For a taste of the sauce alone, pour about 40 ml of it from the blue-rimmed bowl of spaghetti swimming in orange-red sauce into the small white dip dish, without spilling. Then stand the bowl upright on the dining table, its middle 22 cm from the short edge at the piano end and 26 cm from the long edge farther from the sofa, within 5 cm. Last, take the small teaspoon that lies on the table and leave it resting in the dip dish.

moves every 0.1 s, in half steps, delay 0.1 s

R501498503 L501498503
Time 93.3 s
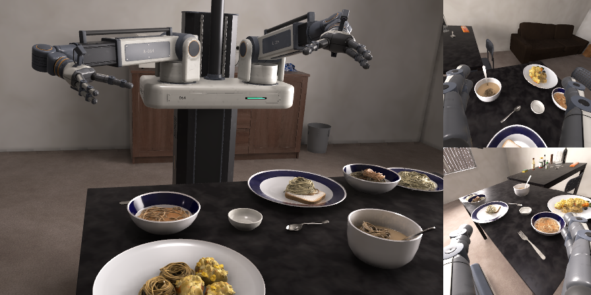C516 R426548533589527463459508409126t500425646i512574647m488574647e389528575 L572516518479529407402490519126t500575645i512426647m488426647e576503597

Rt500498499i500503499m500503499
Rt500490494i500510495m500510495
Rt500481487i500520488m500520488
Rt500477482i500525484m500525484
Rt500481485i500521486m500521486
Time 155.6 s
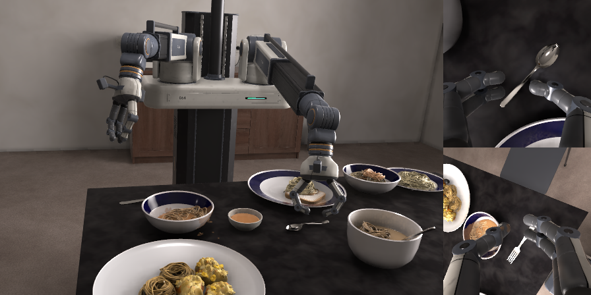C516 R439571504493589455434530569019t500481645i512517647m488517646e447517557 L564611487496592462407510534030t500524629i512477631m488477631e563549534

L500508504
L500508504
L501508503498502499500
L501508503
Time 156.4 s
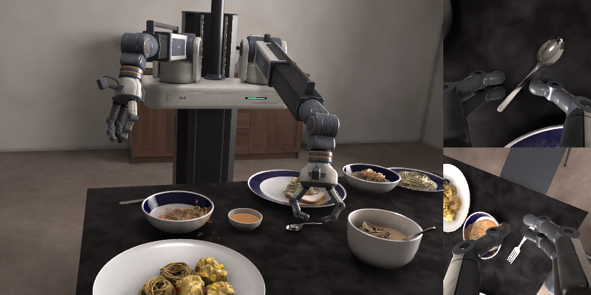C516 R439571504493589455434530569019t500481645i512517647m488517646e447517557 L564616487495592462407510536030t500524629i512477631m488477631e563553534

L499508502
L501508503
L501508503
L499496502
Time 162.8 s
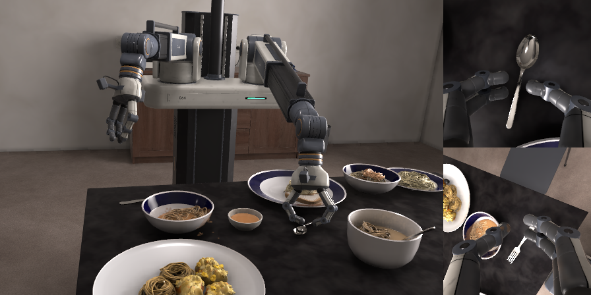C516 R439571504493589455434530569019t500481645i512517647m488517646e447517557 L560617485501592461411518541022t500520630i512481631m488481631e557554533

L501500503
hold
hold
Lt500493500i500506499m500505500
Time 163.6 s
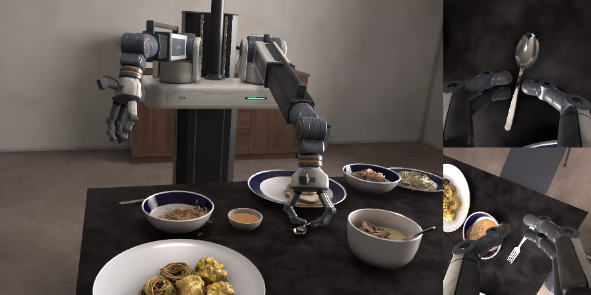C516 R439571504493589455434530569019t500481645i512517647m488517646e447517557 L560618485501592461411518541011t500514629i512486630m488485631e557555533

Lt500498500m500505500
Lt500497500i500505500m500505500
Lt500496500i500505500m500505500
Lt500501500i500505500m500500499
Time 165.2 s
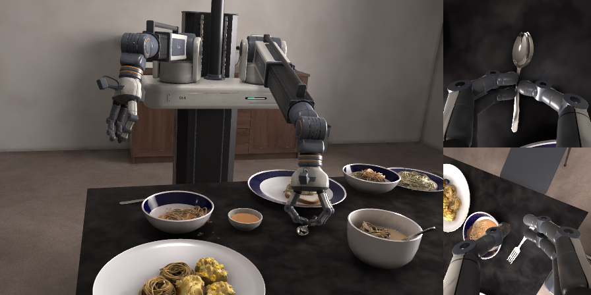C516 R439571504493589455434530569019t500481645i512517647m488517646e447517557 L560618485501592461411518541000t500510628i512493630m488492630e557555533

L494478504
L494476504t500497499i500502499m500503499
L494474504t500499499i500501500m500501500
L495474502m500501501
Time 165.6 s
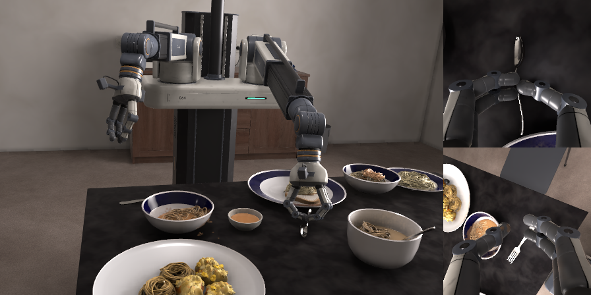C516 R439571504493589455434530569019t500481645i512517647m488517646e447517557 L559614486501592461411518541000t500509629i512495629m488494629e556552533

L495476502
L496480505t500499500
Lt500499500
L499494502t500498500i500501500m500502499
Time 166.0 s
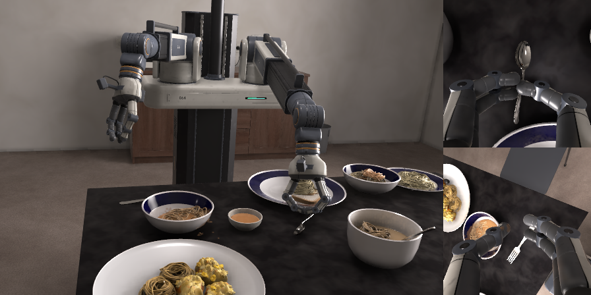C516 R439571504493589455434530569019t500481645i512517647m488517646e447517557 L558610486501592461411518541000t500508628i512495629m488494630e555548534

Lt500497499i500502500
Lm500503499
Lt500497499i500503499m500503499
Lt500497499i500503499
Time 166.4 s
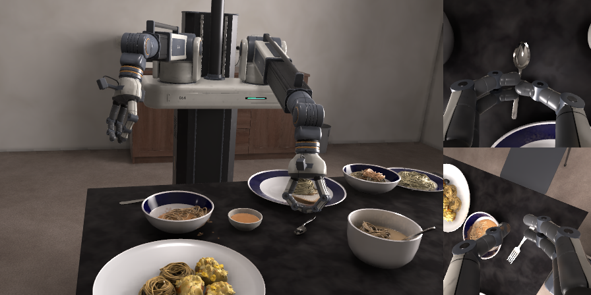C516 R439571504493589455434530569019t500481645i512517647m488517646e447517557 L558609486501592461411518541000t500506628i512496629m488496629e555548534

Lt500499500i500502500m500501500
R501496503e500502500 L499496502t500500501i500500501m500500501e500500500
Re500502500 Le500502500
Re500504500 L501494503i500501500e500502500
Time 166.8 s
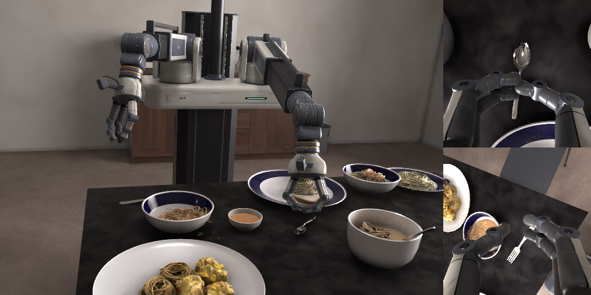C516 R439571504493589455434530569019t500481645i512517647m488517646e447517557 L558609486501592461411518541000t500506628i512497630m488496630e555548534

R499494502e500504500 Lm500501499e500502500
Re498506499 Lm500501499e500506500
Re500506500 Le500504500
Re501506498 L499496502e500506500
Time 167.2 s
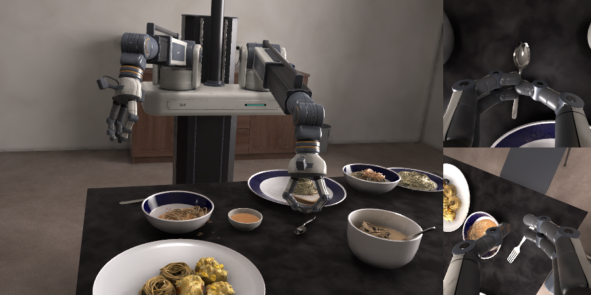C516 R439571504493589455434530569019t500481645i512517647m488517646e447519557 L558609486501592461411518541000t500506629i512497630m488496630e555549534

Re501506498 Le500504500
Re501506498 Le500504500
Re500508500 Le500506500
R501498503e501508498 Le500508500
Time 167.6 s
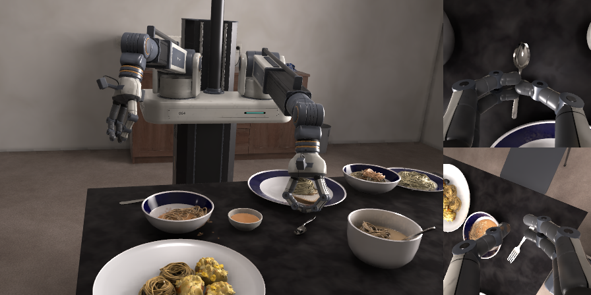C516 R439571504493589455434529569019t500481645i512517647m488517646e447520557 L558609486501592461411518541000t500506629i512497630m488496630e555550534

Re501508498 L501498503e500508500
Re501506498 Le500506500
hold
R499498502e500504500 L500498500e500502500
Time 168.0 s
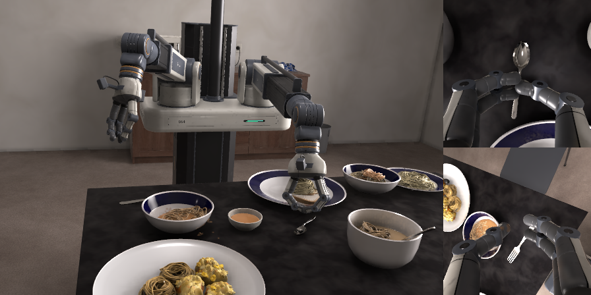C516 R439571504493589455434529569019t500481645i512517647m488517646e447522557 L558609486501592461411518541000t500506629i512497630m488496630e555551534

hold
hold
hold
hold
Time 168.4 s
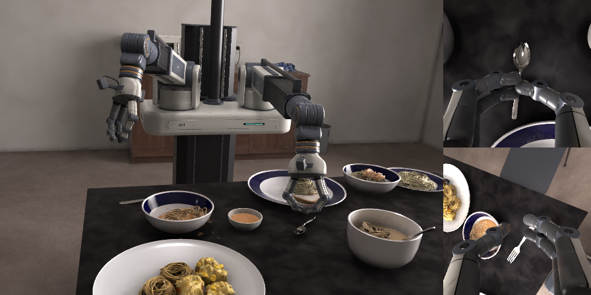C516 R439571504493589455434529569019t500481645i512517647m488517646e447522557 L558609486501592461411518541000t500506629i512497630m488496630e555551534

L504500506502500501500
L506504511506498501500t500502500i500498500m500498500
L512508517513496501500t500508500i500491500m500491500
L517512521519494502500t500512501i500490499m500490500
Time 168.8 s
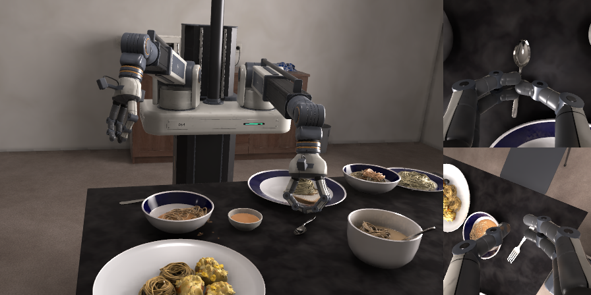C516 R439571504493589455434530569019t500481645i512517647m488517646e447522557 L558610487501593463410517541000t500507629i512496630m488496630e555551534

L518514524521494503500t500511501i500487500m500488501
L516514523519494502500t500507500
L513510519515496500500
L509506513511496501500
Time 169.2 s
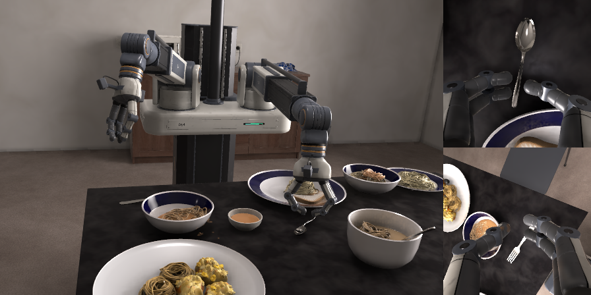C516 R439571504493589455434530569019t500481645i512517647m488517646e447522557 L562613491500597476408510539017t500518630i512484630m488484631e558552531

L505502509
hold
hold
hold
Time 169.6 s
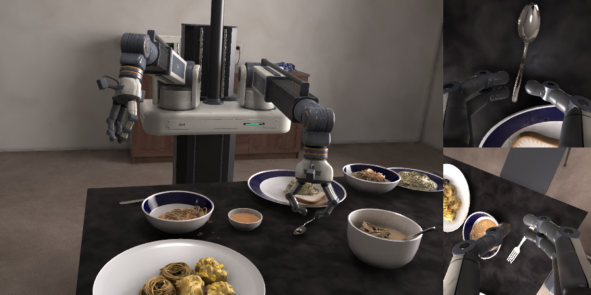C516 R439571504493589455434530569019t500481645i512517647m488517646e447522557 L563614493500598481408508538020t500519629i512482630m488482631e559553530

L500498500
L500500500
L500504500500502500500
L499506502
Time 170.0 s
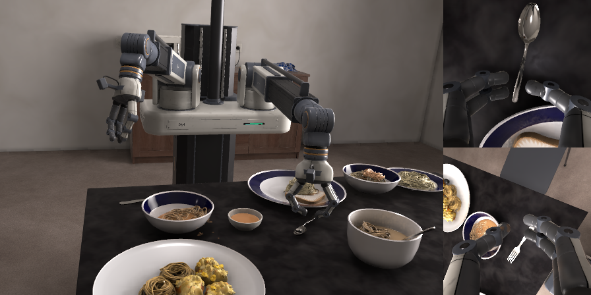C516 R439571504493589455434530569019t500481645i512517647m488517646e447522557 L563615493500598481408508538020t500519629i512482630m488482631e559553529

L499508502
L499506502
L500506500
L500506500
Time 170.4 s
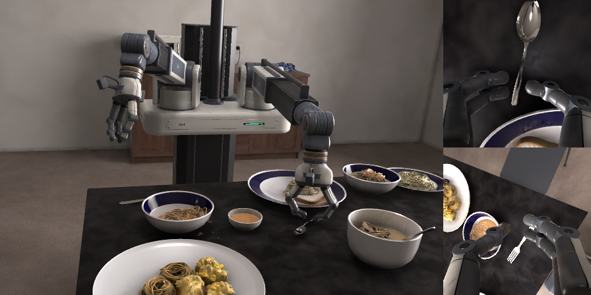C516 R439571504493589455434530569019t500481645i512517647m488517646e447522557 L563617493500598481408508539020t500519629i512482630m488482631e559555529

L499506502
L501504503
L501504503
L502504501
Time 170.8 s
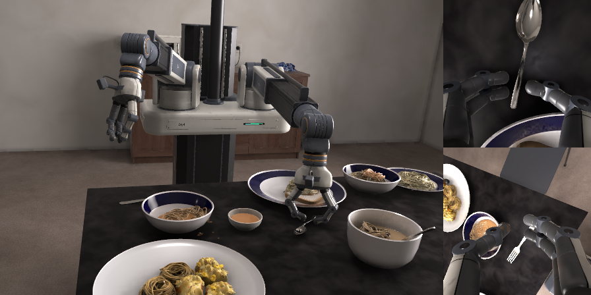C516 R439571504493589455434530569019t500481645i512517647m488517646e447522557 L563619493500598481408508539020t500519629i512482630m488482631e559556529

L499498502m500499500
hold
Lt500500501
hold
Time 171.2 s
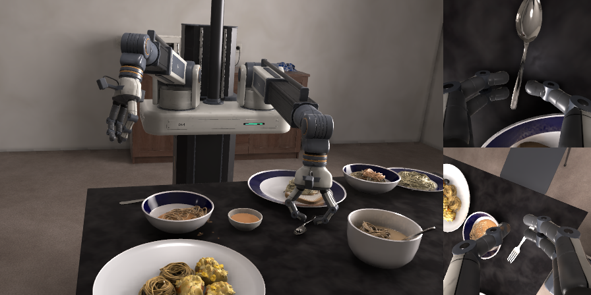C516 R439571504493589455434530569019t500481645i512517647m488517646e447522557 L563619493500598481408508539020t500519629i512482630m488482630e559556529

hold
hold
Lt500499500i500501500m500501500
Lt500495500i500505500m500505500
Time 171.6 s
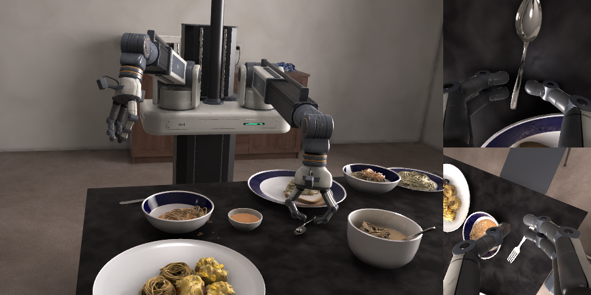C516 R439571504493589455434530569019t500481645i512517647m488517646e447522557 L563619493500598481408508539020t500519629i512482630m488482630e559556529

hold
Li500505500m500505500
Lt500497500i500505500m500505500
Lt500497500i500505500m500504500
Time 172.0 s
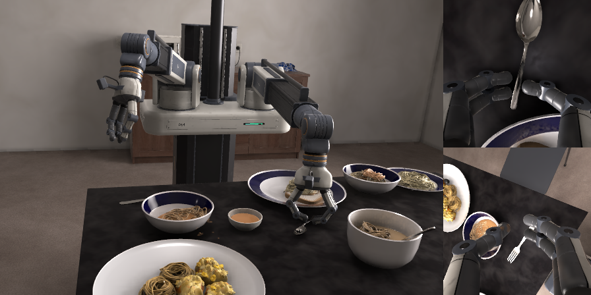C516 R439571504493589455434530569019t500481645i512517647m488517646e447522557 L563619493500598481408508539011t500515629i512486630m488486630e559556529

Li500505500m500504500
Lt500497500i500505500m500504500
Lt500501500i500505500m500500501
Lt500501500i500500499
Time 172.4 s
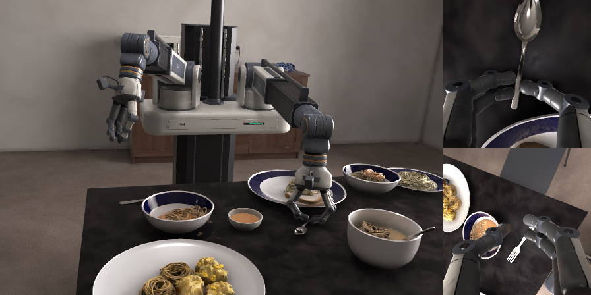C516 R439571504493589455434530569019t500481645i512517647m488517646e447522557 L563619493500598481408508539004t500512629i512492631m488490630e559556529

Lt500499498i500501498m500501499
Lt500497498i500500499
Li500502499m500502499
hold
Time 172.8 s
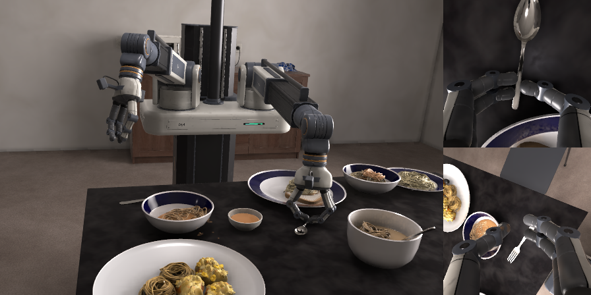C516 R439571504493589455434530569019t500481645i512517647m488517646e447522557 L563619493500598481408508539003t500512628i512493629m488491630e559556529

hold
hold
L501496503t500498500
hold
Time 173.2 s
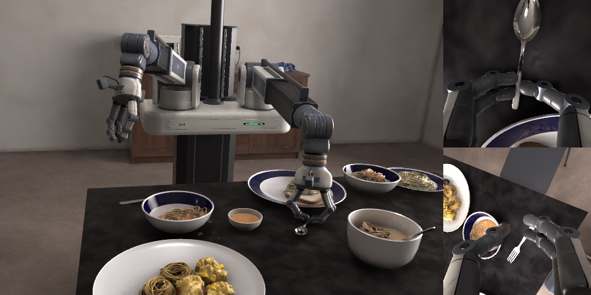C516 R439571504493589455434530569019t500481645i512517647m488517646e447522557 L563619493500598481408508539002t500511628i512493630m488491630e559556529

L502496501m500502500
L500496500i500503499
L500494500
L499494502t500498499
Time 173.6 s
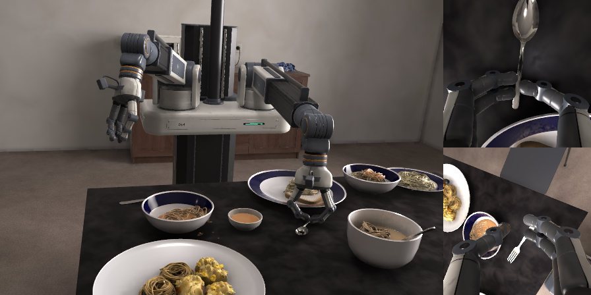C516 R439571504493589455434530569019t500481645i512517647m488517646e447522557 L563618493500598481408508539002t500511629i512493630m488491630e559556529

L501494503t500497499i500503498m500502499
L501492503
hold
L499490502
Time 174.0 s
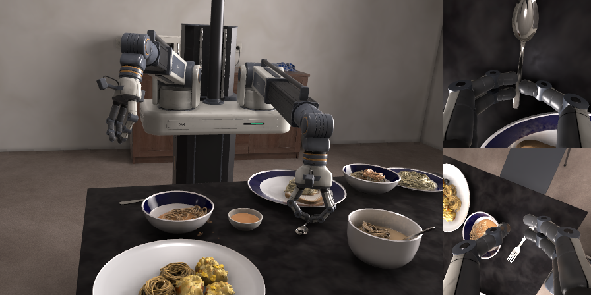C516 R439571504493589455434530569019t500481645i512517647m488517646e447522557 L563618493500598481408508539001t500511629i512493630m488492630e559555529

L499488502
L499484502
L499480502
L501478503
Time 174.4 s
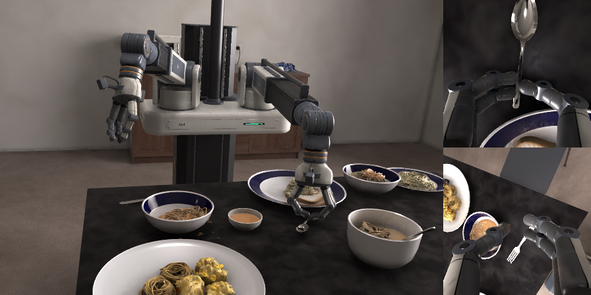C516 R439571504493589455434530569019t500481645i512517647m488517646e447522557 L563616493500598481408508539001t500511629i512493630m488492630e559554529

L501480503
hold
L500492500
hold
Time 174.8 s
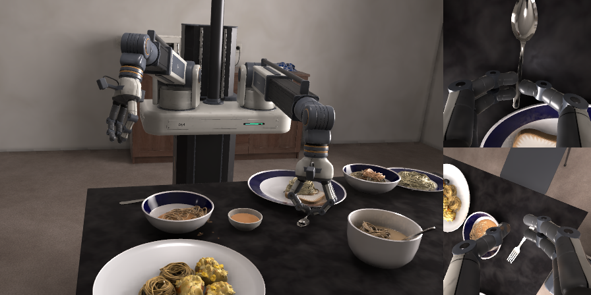C516 R439571504493589455434530569019t500481645i512517647m488517646e447522557 L563613493500598481408508539001t500511629i512493630m488492630e559551529

L499496502
hold
hold
hold
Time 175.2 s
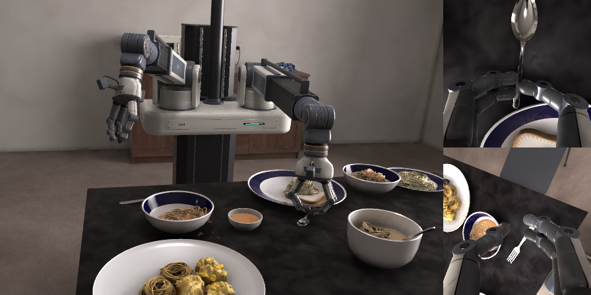C516 R439571504493589455434530569019t500481645i512517647m488517646e447522557 L563613493500598481408508539001t500511629i512493630m488492630e559551529

L501498503
hold
hold
hold
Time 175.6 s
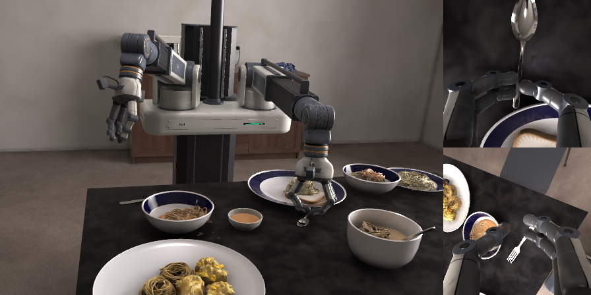C516 R439571504493589455434530569019t500481645i512517647m488517646e447522557 L563613493500598481408508539001t500511629i512493630m488492630e559551529

L495486502501502498500
L490474502502506496500
L482462501501510494500
L475458502500512491500i500504497m500501500
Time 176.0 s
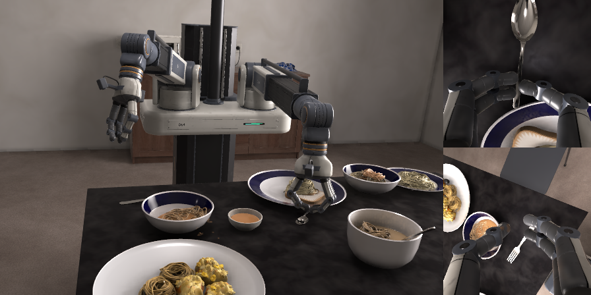C516 R439571504493589455434530569019t500481645i512517647m488517646e447522557 L562611493501598481409509540001t500511629i512493630m488492630e558549529

L469462501501518487500
L467472500502522486500
L462480500503524484500
L464486501503522484500
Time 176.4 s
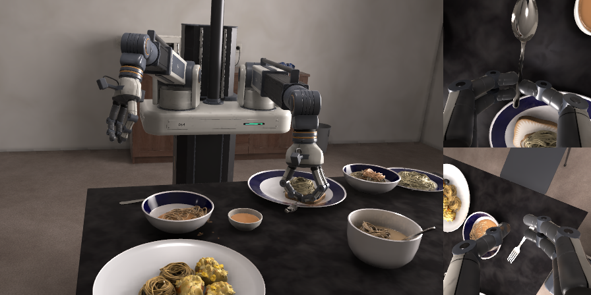C516 R439571504493589455434530569019t500481645i512517647m488517646e447522557 L556604493507598482416515551001t500511629i512493630m488492630e550543529

L464490501501522483500
L466490502501524483500
L464490501503524484500
L464490501503522484500
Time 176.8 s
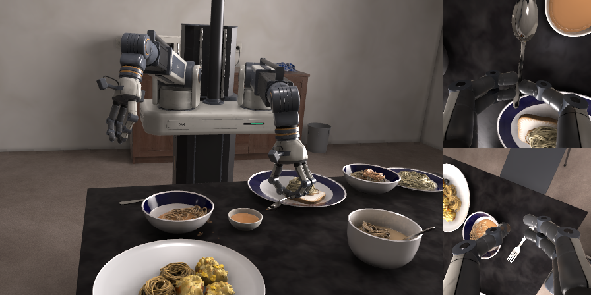C516 R439571504493589455434530569019t500481645i512517647m488517646e447522557 L549602492516597482428524565001t500511629i512493630m488492630e539542529

L464492501503522484500
L463492503500524485500
L464498501502522486500
L466504502501518487500
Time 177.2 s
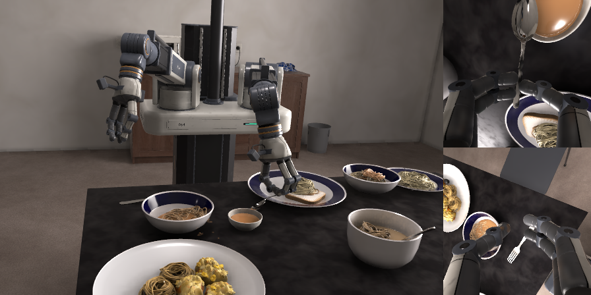C516 R439571504493589455434530569019t500481645i512517647m488517646e447522557 L541601492524595480443530576001t500511629i512493630m488492630e529542529

L473512501
L481516502
L491510500500500500500
L497502501
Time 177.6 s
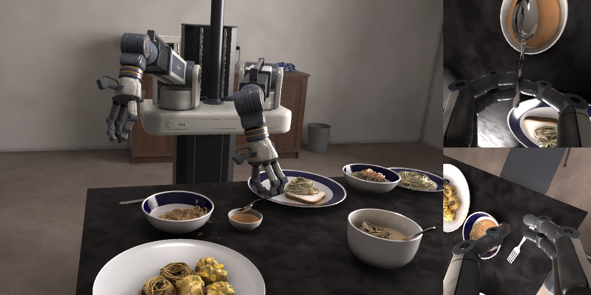C516 R439571504493589455434530569019t500481645i512517647m488517646e447522557 L536603492528594479451533581001t500511629i512493630m488492630e522545530

hold
hold
L499506502500502496500
L497514501500502491500
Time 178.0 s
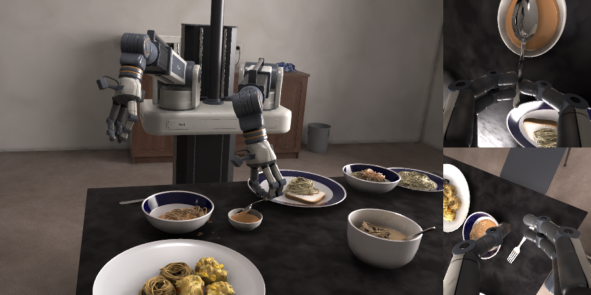C516 R439571504493589455434530569019t500481645i512517647m488517646e447522557 L535604492528594479451533581001t500511629i512493630m488492630e522546530

L497522501500502491500
L499522502501500494500
L501518503
L499510502
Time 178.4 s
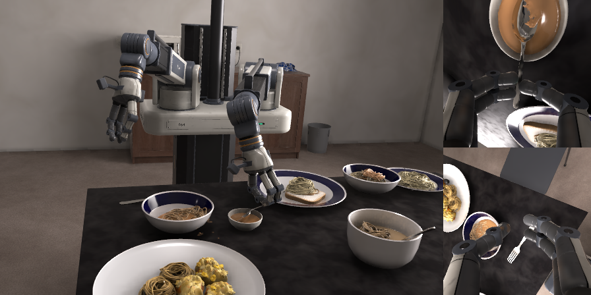C516 R439571504493589455434530569019t500481645i512517647m488517646e447522557 L535608492533592479454535582001t500511629i512493630m488492630e519550529

hold
hold
L501498503
hold
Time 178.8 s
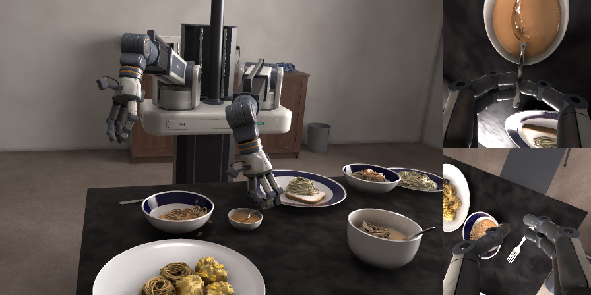C516 R439571504493589455434530569019t500481645i512517647m488517646e447522557 L535610492533592479454535582001t500511629i512493630m488492630e518552529

hold
Lt500496497m500501500
hold
Lt500498499i500502499
